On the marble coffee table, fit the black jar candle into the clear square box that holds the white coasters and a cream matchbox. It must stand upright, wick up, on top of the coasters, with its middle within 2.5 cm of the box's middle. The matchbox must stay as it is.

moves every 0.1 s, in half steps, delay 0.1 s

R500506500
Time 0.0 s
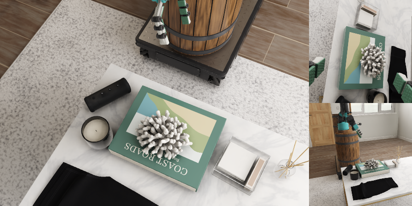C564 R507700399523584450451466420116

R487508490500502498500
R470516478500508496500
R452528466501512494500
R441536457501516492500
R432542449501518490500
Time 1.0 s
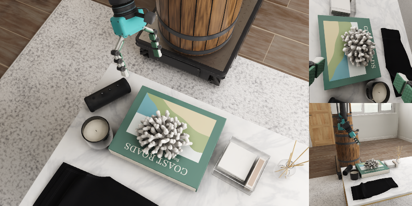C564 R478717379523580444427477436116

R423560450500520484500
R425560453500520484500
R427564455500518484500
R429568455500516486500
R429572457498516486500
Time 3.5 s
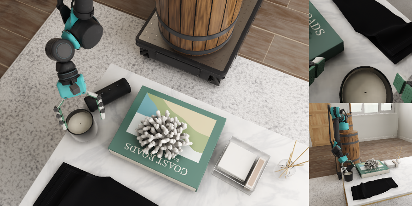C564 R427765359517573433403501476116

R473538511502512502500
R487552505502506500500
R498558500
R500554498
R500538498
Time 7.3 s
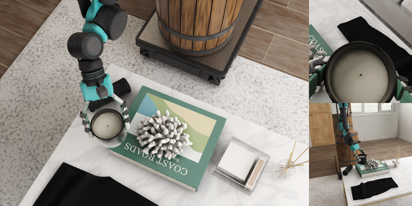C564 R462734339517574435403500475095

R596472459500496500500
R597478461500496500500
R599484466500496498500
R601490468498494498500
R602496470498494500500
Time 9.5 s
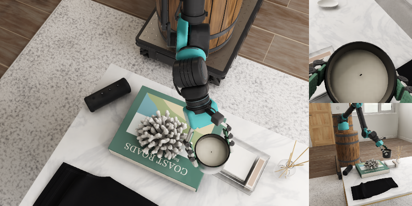C564 R531737321525573436407500463095

hold
R520512502500496500500
R543524507500494500500
R567534510500490500500
R577540513502488500500
R578544518502488500500
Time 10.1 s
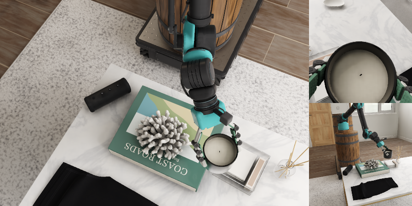C564 R542742323528573438409500458095

R572544519500490500500
R557546515500490498500
R539550511
R520552504502496500500
R508550503
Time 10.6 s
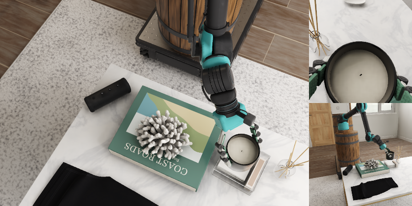C564 R557755326533573440413500452095

R502546500
R500542500
R498538500
R498534500
R498526500
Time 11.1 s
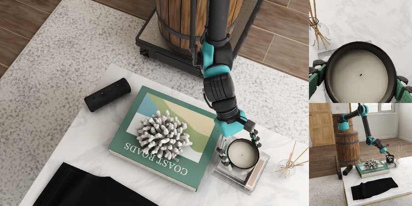C564 R558767327533573441413500451095

R498520500
R498512500
hold
R500504500500500500500
hold
R500506498500500500520
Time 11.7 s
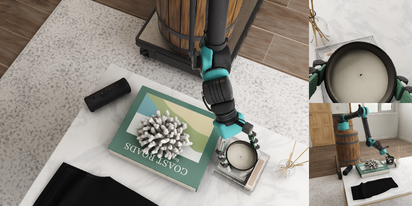C564 R558769327533573440413500451095

hold
hold
hold
hold
hold
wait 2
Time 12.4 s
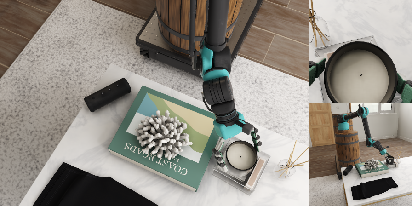C564 R558769327533573440413500451116

R498498500
R498476502
R495452505
R490428513
R485416522500498500500
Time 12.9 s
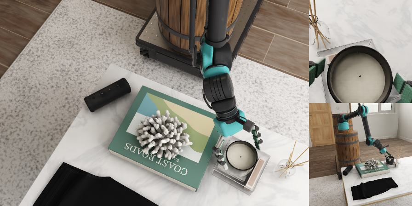C564 R558762328533573440413500451116

R480416532
R478424536
R478438534
R482456528500502498500
R490478517
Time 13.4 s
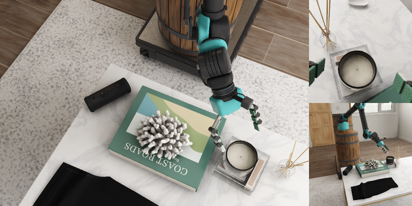C564 R553741336534573441413500450116

R496496503500500500500
R498504498
hold
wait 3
R500504498
hold
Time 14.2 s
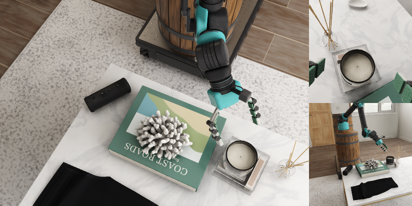C564 R552739338534573441413500451116

hold
hold
hold
hold
hold
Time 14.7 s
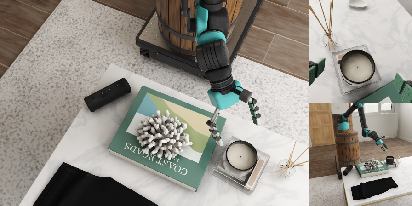C564 R552740338534573441413500451116

hold
hold
hold
hold
hold
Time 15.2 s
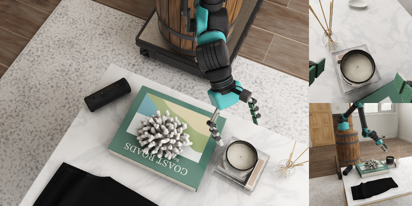C564 R552740338534573441413500451116

done
